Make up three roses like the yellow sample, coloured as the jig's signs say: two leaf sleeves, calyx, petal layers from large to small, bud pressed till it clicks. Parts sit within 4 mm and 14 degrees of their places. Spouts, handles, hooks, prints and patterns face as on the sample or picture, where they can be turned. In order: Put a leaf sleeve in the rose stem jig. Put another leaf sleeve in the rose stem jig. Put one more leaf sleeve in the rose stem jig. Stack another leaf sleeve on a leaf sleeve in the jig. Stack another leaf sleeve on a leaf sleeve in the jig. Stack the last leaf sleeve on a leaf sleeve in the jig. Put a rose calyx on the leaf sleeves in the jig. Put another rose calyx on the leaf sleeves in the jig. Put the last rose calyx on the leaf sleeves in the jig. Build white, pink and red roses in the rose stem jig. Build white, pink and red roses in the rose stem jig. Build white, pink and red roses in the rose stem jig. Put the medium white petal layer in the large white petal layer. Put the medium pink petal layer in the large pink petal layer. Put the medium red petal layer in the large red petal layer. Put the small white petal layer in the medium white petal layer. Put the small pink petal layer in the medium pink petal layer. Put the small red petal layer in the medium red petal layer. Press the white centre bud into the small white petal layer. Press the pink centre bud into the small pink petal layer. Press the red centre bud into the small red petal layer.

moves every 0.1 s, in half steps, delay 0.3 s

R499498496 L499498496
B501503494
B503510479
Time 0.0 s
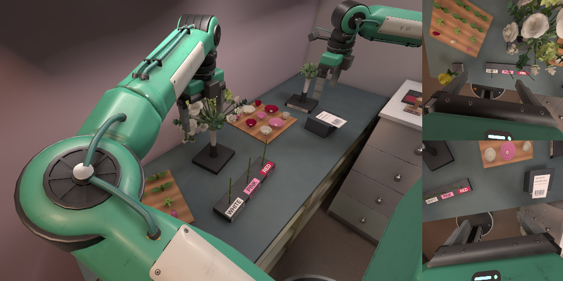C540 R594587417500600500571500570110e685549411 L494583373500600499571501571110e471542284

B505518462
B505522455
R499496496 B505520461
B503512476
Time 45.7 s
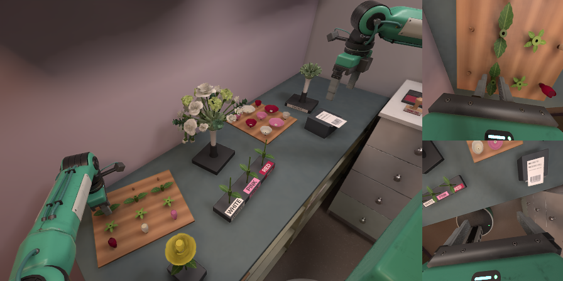C540 R604587413500600500580500560110e694549395 L409661353500600500547500412010e441588267

hold
L502494498
L502478498
L502458498e499478504
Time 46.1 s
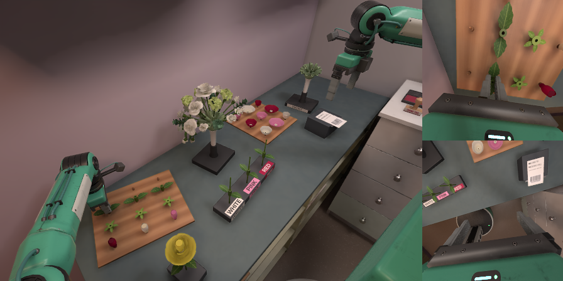C540 R604587413500600500580500560110e694549395 L409661353500600500547500412010e441588268

L510440498
L524430500500498500500
L551428502500494500500
L577430502500492500500
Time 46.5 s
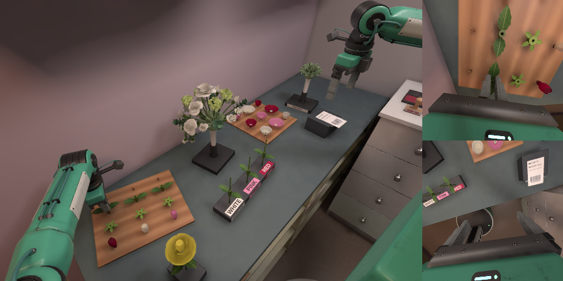C540 R604587413500600500580500560110e694549395 L409655353500600500548500412010e441584267

L591434502500490500500e500466486
L598442503500488498500e501470496
L604450502500488498500e502474502
L604456504500488498500e503480508
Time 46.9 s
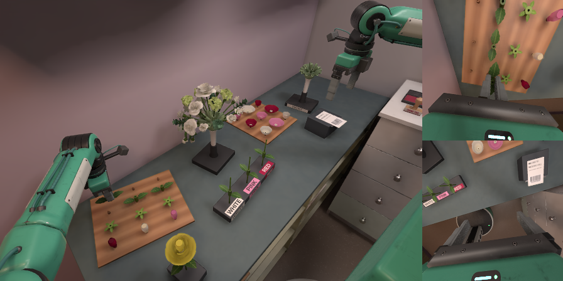C540 R604587413500600499580500560110e694549395 L421641354500600500551500414010e440577262

L606458503500488500500e506476511
L608460503500488500500
L608462503500488498500
L608466503500488498500
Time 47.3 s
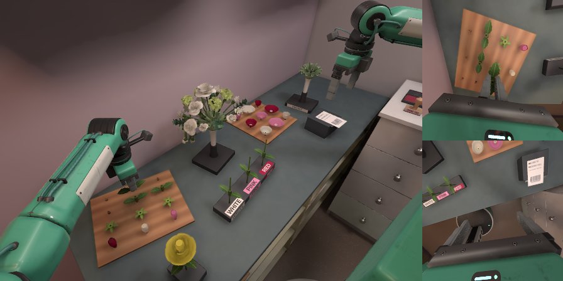C540 R605587413500600499580500560110e694549395 L443630355500600500559500419010e441572262

L608472503498488498500
L610472503500488498500e514474540
L610474503500488498500
L610478503500490498500
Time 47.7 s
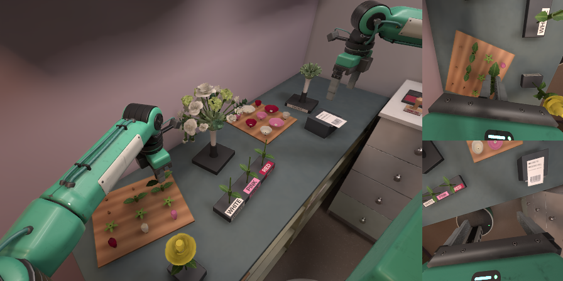C540 R605587413500600500580500560110e694549395 L466623357500600500566500425010e443568268

L612484503500490500500
L610488505500488500500e527478558
L602498504500490498500e529482558
L589508502500492498500e524494551
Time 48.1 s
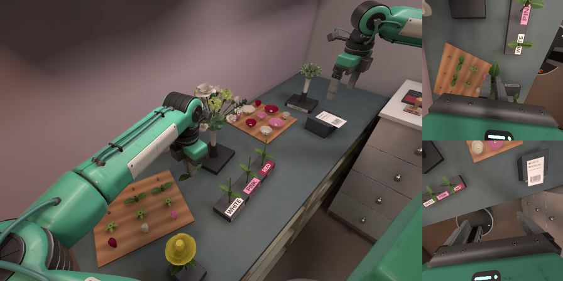C540 R605587413500600499580500560110e694549395 L489618358500600500572500431010e447563278

L561518498e518502538
L530522497
L510514498
L502504498
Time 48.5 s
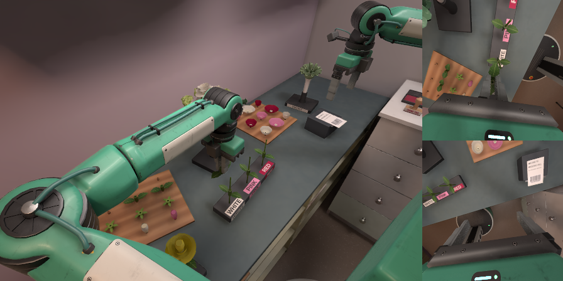C540 R605587413500600499580500560110e694549395 L510619360500600500577500436010e452560288

hold
hold
hold
hold
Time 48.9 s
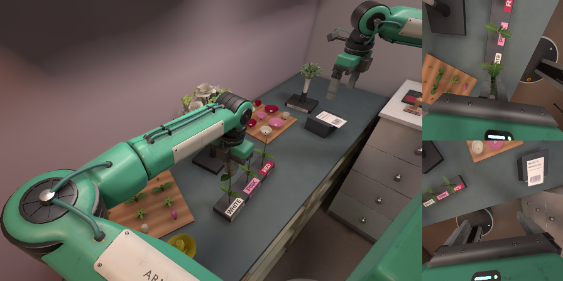C540 R605587413500600499580500560110e694549395 L512621360500600500577500436010e452561289

hold
L497500496
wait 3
L502500498
L504502499500496500500
L506504499
L504508499
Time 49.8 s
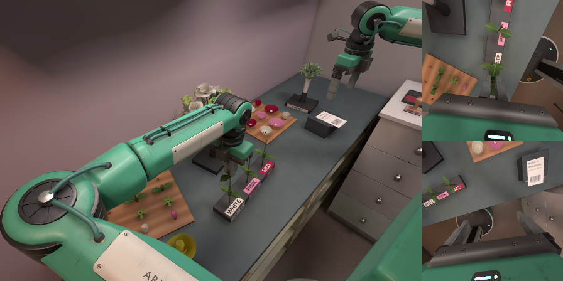C540 R605587413500600499580500560110e694549395 L512622360500600500577500436010e452561289

L502510498
L500508498
L500508498
L500508498
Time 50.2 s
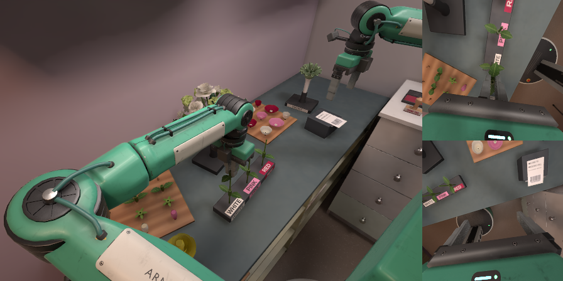C540 R605587413500600499580500560110e694549395 L513623360500600500578500437010e453562290

L500510498
L500510498
L500508498
hold
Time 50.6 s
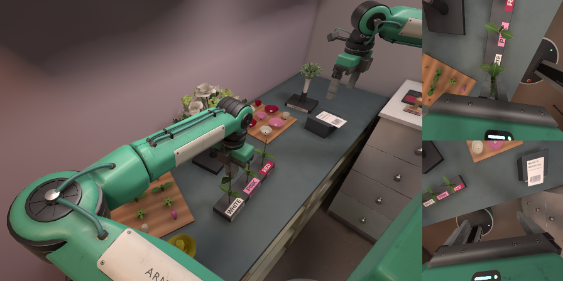C540 R605587413500600499580500560110e694549395 L513625360500600500578500437010e452563290

hold
hold
L500514498
L500532498
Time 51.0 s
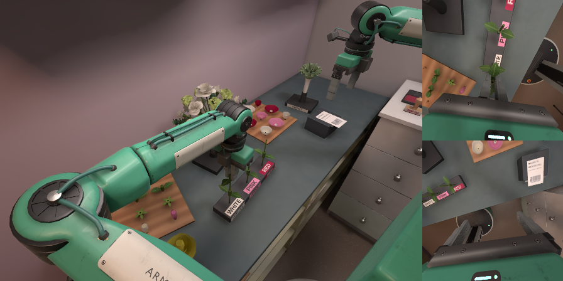C540 R605587413500600499580500560110e694549395 L513627360500600500578500437010e452564290

L500542498
L500540498
L502538498
L501532496e501512506
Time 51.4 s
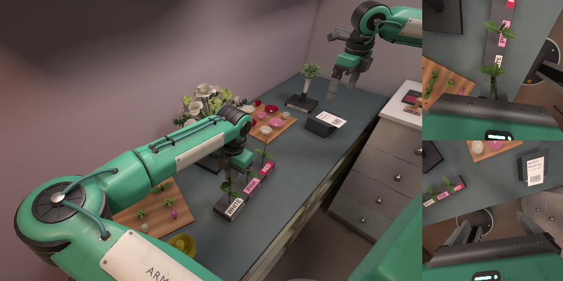C540 R605587413500600499580500560110e694549395 L513633360500600500578500437010e452567291

L499520496
L500506498502500502517
hold
L500498498500500500500
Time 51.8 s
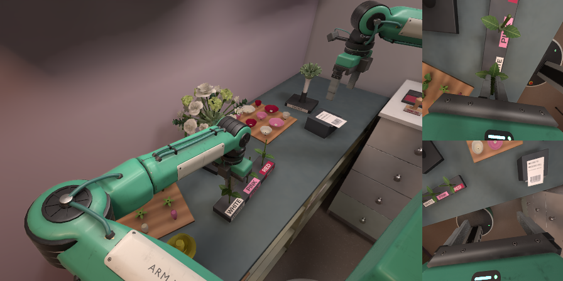C540 R605587413500600499580500560110e694549395 L513640360500600500578500437010e452570292

hold
L500494498
L499474496
L499450496
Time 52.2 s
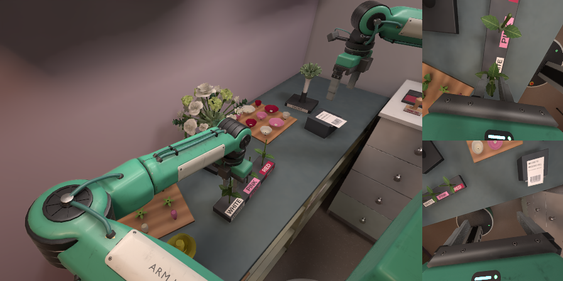C540 R605587413500600499580500560110e694549395 L513640360500600500578500437027e452570292

L500428498
L494420499
L464432500500504500500e494470475
L429454501500508500500e484486460
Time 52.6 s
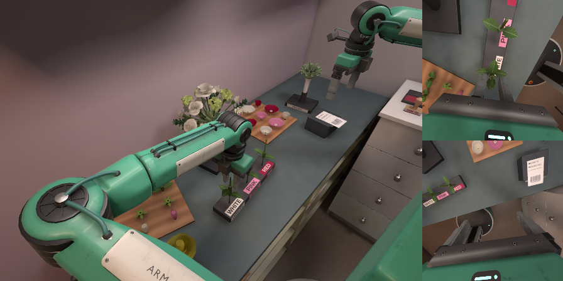C540 R605587413500600499580500560110e694549395 L513630360500600500578500437027e452566291

L405484503500512500500e476506453
L395510504500514500500e477520457
L396526506500514500500
L400532506500514502500
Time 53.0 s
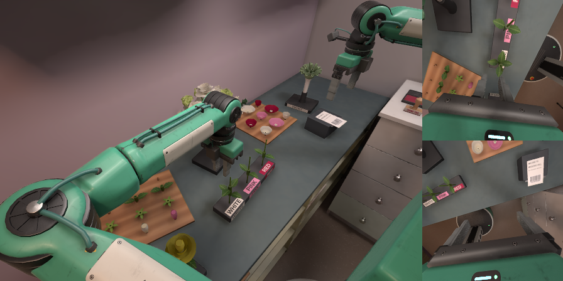C540 R605587413500600499580500560110e694549395 L500621361500600500574500433027e449562283

L400536506502514502500
L402538505502514502500
L401542504500514502500e489526480
L404542505500514500500e492524485
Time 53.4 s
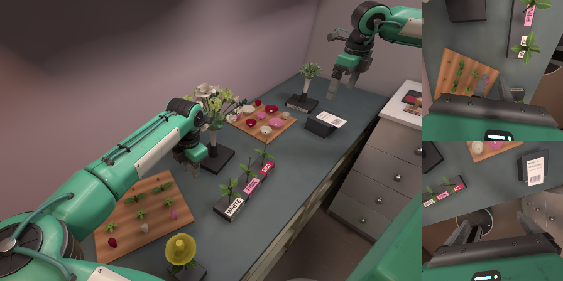C540 R605587413500600499580500560110e694549395 L478627362500600500567500426027e445569275

L404544505502514500500e495522493
L406548505502514502500e495530497
L408548507502514502500e498528500
L410548504500514502500
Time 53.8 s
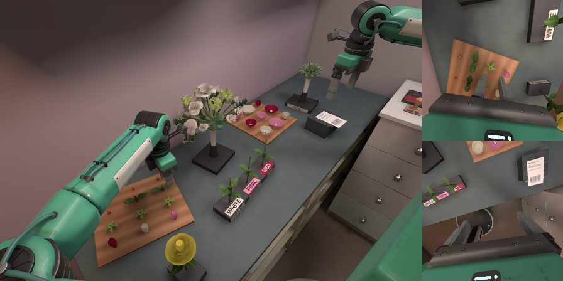C540 R605587413500600499580500560110e694549395 L457637363501600500559500419027e443574271

L418548505500512502500
L430542505500510502500
L452536502
L472524500502502502500
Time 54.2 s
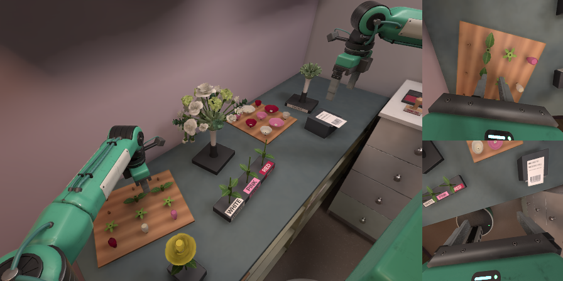C540 R605587413500600500580500560110e694549395 L438648364500600500550500413027e442580272

L488512500
hold
L502498500500500500500
hold
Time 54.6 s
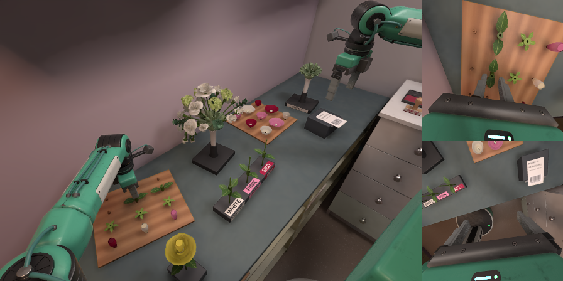C540 R604587413500600500580500560110e694549395 L430654365500600501548501412027e443584273

L502500498
L502514498
L500528500
L500532500498500498500
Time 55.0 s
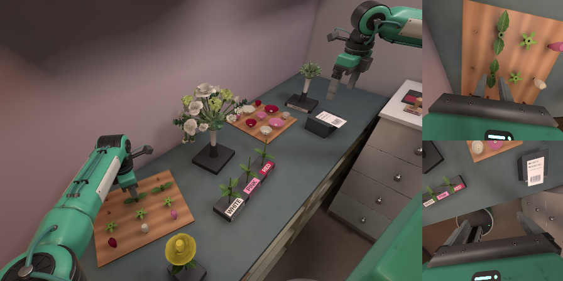C540 R605587413500600499580500560110e694549395 L430654365500600501548501412027e443584273

L500526500
L502516498500500500500
L502506498
hold
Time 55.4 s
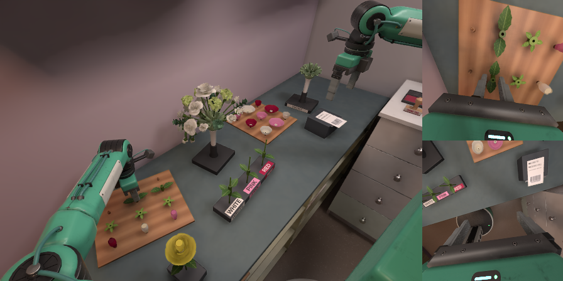C540 R604587413500600499580500560110e694549395 L430660365501600499548499412027e443587275

hold
L500498498500500500482
hold
hold
hold
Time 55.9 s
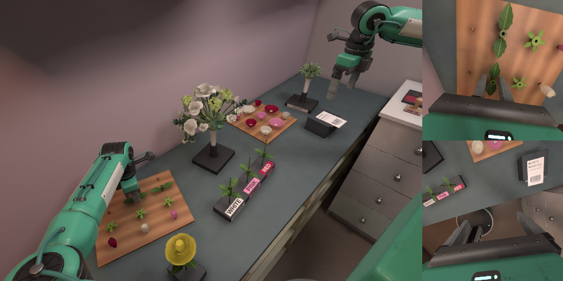C540 R605587413500600500580500560110e694549395 L430661365500600500548500412027e443587275

L502488498
L502470498500500500497e500482502
L504450497
L512438498
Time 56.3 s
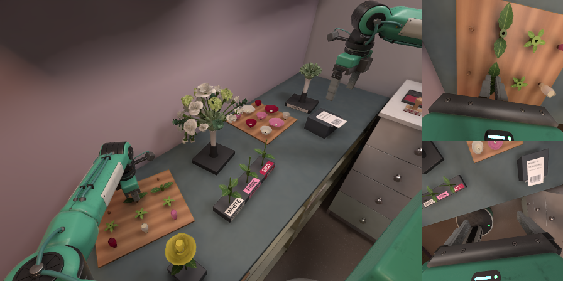C540 R605587413500600499580500560110e694549395 L430661365500600500548499412011e443587275

L530430495500498500500
L555424491500494500500
L577426488500490500500e500460486
L589434484500490500500
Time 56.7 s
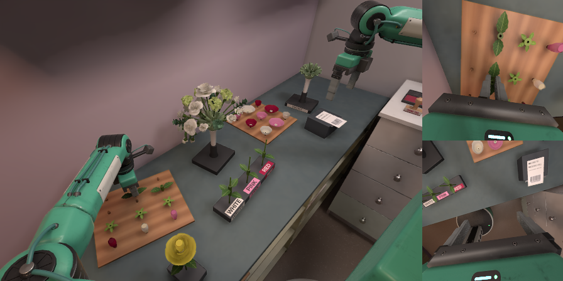C540 R605587413500600499580500560110e694549395 L432650365500600500548500412010e443581273

L592442481500490500500
L596448481500490498500
L598452480500490498500
L600454482500488498500e508468513
